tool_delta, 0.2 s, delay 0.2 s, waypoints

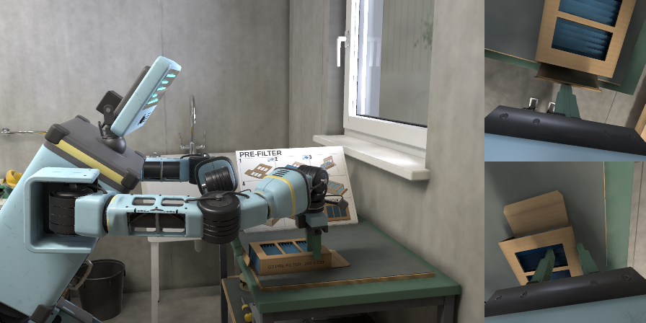R 192 469 1209, 5 100 6, 20 5 -98, 43. L -16 471 1221, 25 97 4, 21 -1 -98, 0. Base. Camera 1294, 0 17 98, 100 1 0

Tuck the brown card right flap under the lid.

R498500520496498498494 L517499503500507500500 B500500500
